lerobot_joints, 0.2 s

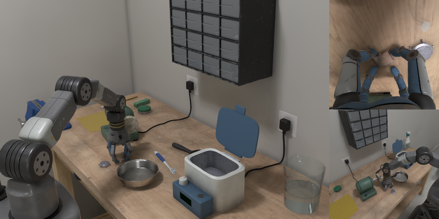R joints -34 60 66 0 53 -85, 429 280 13, 0 0 -100, -49 87 0, 44, tips 0 -28 123, 29 0 123, 0 29 123, -29 0 123. Torso joints 279. Camera -178 -1008 795, 50 78 -39, 83 -56 -5
{"j1.pos": -34.4, "j2.pos": 60.3, "j3.pos": 66.1, "j4.pos": -0.3, "j5.pos": 53.4, "j6.pos": -84.7, "grip.pos": 35, "thumb_x.pos": 0.0, "thumb_y.pos": -28.3, "thumb_z.pos": 123.3, "index_x.pos": 28.8, "index_y.pos": 0.0, "index_z.pos": 123.3, "middle_x.pos": 0.0, "middle_y.pos": 28.8, "middle_z.pos": 123.2, "ring_x.pos": -28.6, "ring_y.pos": 0.0, "ring_z.pos": 123.5, "t1.pos": 278.7}

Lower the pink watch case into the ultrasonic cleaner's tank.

{"j1.pos": -34.5, "j2.pos": 60.2, "j3.pos": 66.3, "j4.pos": -0.3, "j5.pos": 53.3, "j6.pos": -84.6, "grip.pos": 28, "thumb_x.pos": 0.0, "thumb_y.pos": -23.3, "thumb_z.pos": 123.3, "index_x.pos": 23.8, "index_y.pos": 0.0, "index_z.pos": 123.3, "middle_x.pos": 0.0, "middle_y.pos": 23.8, "middle_z.pos": 123.2, "ring_x.pos": -22.6, "ring_y.pos": 0.0, "ring_z.pos": 123.5, "t1.pos": 278.7}
